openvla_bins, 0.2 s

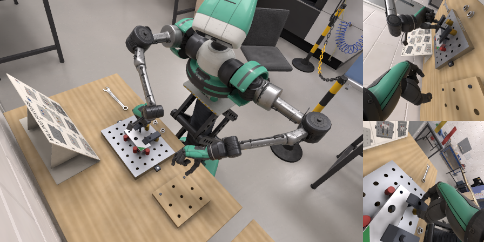R -186 6 1127, 0 52 86, -63 -66 40, 13, tips 16 26 124, 16 64 125, 7 45 63, -10 42 56, -22 41 51. L -3 182 938, -53 78 32, 82 57 -4, 32, tips 15 -14 124, 15 -79 125, 6 -44 74, -10 -40 66, -21 -39 60. Base. Camera 970, 14 -65 -75

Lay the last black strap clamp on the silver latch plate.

128 130 130 128 128 128 0 128 128 128 128 128 128 128 128 128 128 128 128 128 128 128 128 128 128 128 128 128 85 128 128 128 128 128 128 128 128 128 128 128 128 128 128 128 128 128 128
